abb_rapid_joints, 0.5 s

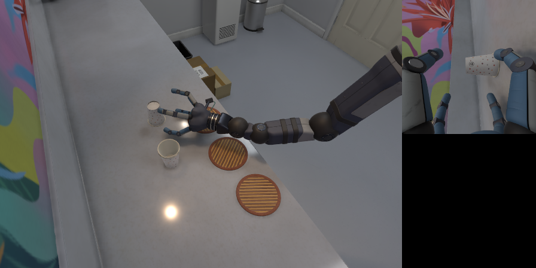R joints 28 16 73 20 -2 -135, 496 -392 77, 67 -74 -6, 50 50 -71, 127, tips 0 -72 147, 70 0 146, 0 70 146, -72 0 147. Torso joints 421. Base. Camera 660 182 711, -27 -54 -80, -89 45 -1
MoveAbsJ [28.5,15.8,72.8,19.6,-1.9,-134.6], vmax, fine, tool0;
g_MoveTo 126.5;
Set_thumb [0.0,-72.2,146.6];
Set_index [70.4,0.0,146.4];
Set_middle [0.0,70.4,146.4];
Set_ring [-72.1,0.0,146.8];
Set_torso [421.1];
Set_base [0.0,0.0,0.0];

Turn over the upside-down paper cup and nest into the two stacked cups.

MoveAbsJ [31.3,28.7,49.6,17.0,7.9,-131.6], vmax, fine, tool0;
g_MoveTo 126.4;
Set_thumb [0.0,-71.4,146.6];
Set_index [70.7,0.0,146.3];
Set_middle [0.0,70.7,146.3];
Set_ring [-71.7,-0.1,146.7];
